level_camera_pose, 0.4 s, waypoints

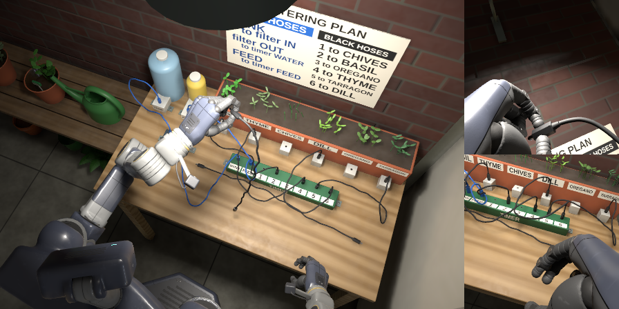R 176 1330 224, -38 91 19, 46 0 89, 29, tips 15 25 124, 24 69 126, 6 69 125, -10 40 66, -21 39 60. L 0 849 508, 76 43 49, -24 89 -40, 1, tips 18 -34 106, 19 -56 107, 6 -46 62, -10 -43 56, -22 -42 51. Base. Camera 2372, -1 91 42, 100 2 0
R544833306462591519546500589029t500500500i500500500m500500500r500500500l500500500 L500712377576543549476589460001t500500500i500500500m500500500r500500500l500500500 B500500500

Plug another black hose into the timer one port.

R544833306462591519546500589028m500499500 L531715367583543535472587460000t501493497i502507497l501501501
